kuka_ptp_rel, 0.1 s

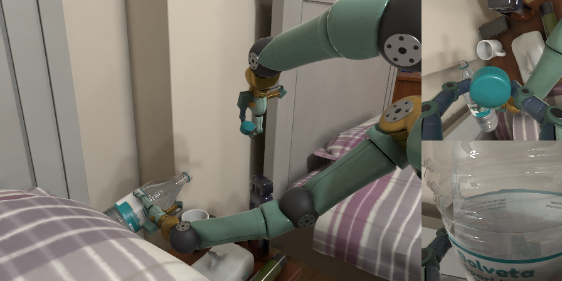R joints 57 6 -15 43 96 55 84, 647 -303 199, 66 -75 5, -18 -22 -96, 77, tips 0 -30 99, 0 58 89. L joints 152 -15 -119 74 -23 45 174, 398 -232 410, 10 -49 -87, -34 80 -49, 24, tips 0 17 96, 0 -19 96. Torso joints 130. Camera 504 416 605, -4 -95 -32, -100 4 0

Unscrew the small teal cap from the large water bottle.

R: GRIP(62.3)
L: GRIP(9.8)
